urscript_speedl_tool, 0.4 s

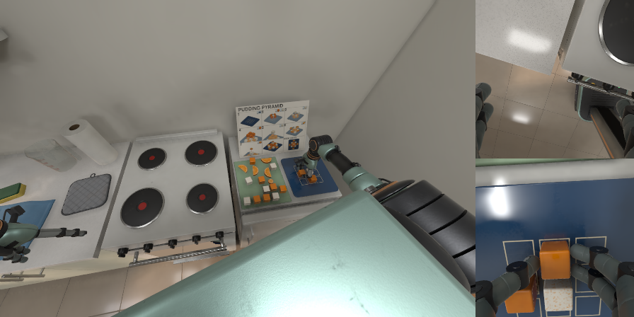R 357 747 455, 0 100 0, -16 0 99, 31, tips 0 -24 145, 12 24 146, -12 24 147. L -567 546 75, 0 100 0, 91 0 41, 126, tips 0 75 145, 12 -74 147, -12 -74 147. Base. Head -24 54. Camera 790, 0 81 59, 100 0 0

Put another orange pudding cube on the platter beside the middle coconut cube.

speedl(in_tool([0.040, -0.020, -0.061, 0.00, 0.00, 0.01]), a=5) # right
rq_move(177) # right
set_thumb([0.000, -0.007, 0.000]) # right
set_index([0.000, 0.002, 0.000]) # right
set_middle([0.000, 0.003, 0.000]) # right
speedl(in_tool([0.000, 0.000, 0.000, 0.00, 0.00, 0.00]), a=5) # left
rq_move(0) # left
set_thumb([0.000, 0.000, 0.000]) # left
set_index([0.000, 0.000, 0.000]) # left
set_middle([0.000, 0.000, 0.000]) # left
set_base([0.000, 0.000, 0.000])
set_head([0.00, 0.00])
